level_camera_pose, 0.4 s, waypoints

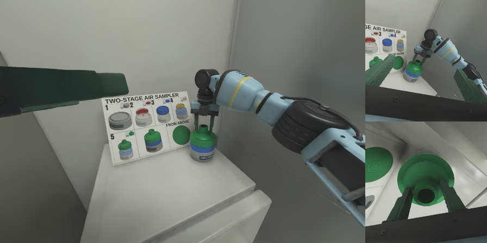R 93 251 478, 1 100 0, 95 -1 -31, 52. L -119 30 149, 48 7 88, 86 -22 -45, 110. Base. Camera 1245, 0 41 91, 100 0 0
R523563370501600500595499469052 L470507287548507588586478455110 B500500500

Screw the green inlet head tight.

R523562370501600500595499469047
